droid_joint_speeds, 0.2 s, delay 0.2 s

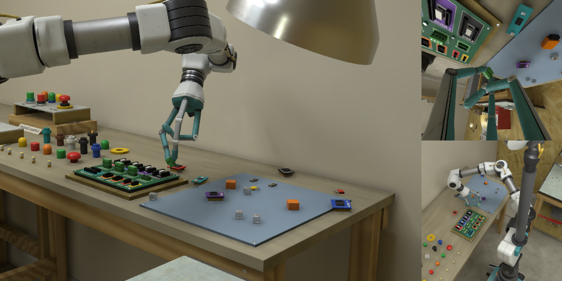R joints 109 42 -118 80 -72 111 -61, 465 -302 79, -54 -28 -80, 16 -96 23, 42, tips 0 -19 200, -38 -22 123, -17 10 201. Torso joints 282. Base. Camera -448 -1244 418, 72 66 -22, 67 -74 2

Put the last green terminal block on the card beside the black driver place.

[-0.27, -0.10, 0.08, -0.21, 0.30, -0.07, -0.68, 0.84, 0.000, 0.000, 0.000, 0.000, 0.000, 0.000, 0.000, 0.000, 0.000, -0.001, 0.000, 0.000, 0.00]
